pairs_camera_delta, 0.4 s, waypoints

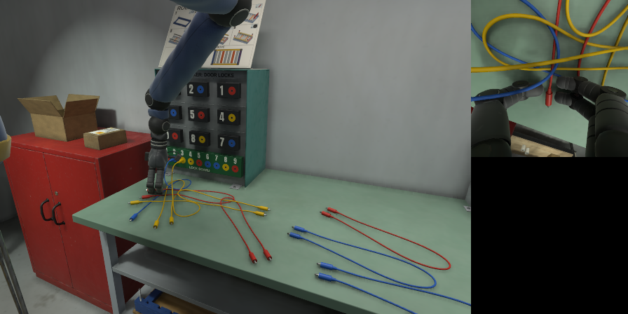R -306 131 1073, -11 95 30, 8 30 -95, 19, tips 0 -21 158, 15 20 158, -15 20 159. Base. Camera 464, 1 -95 -31

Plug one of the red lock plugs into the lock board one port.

position x=-5 y=+2 z=+0 rotation rx=+0.2 ry=+0.4 rz=+0.2 grip=-7 thumb thumb_x=+0 thumb_y=+3 thumb_z=-1 index index_x=+0 index_y=-5 index_z=+0 middle middle_x=+0 middle_y=-3 middle_z=-1 | base forward=+0 left=+1 turn_left=+0.0
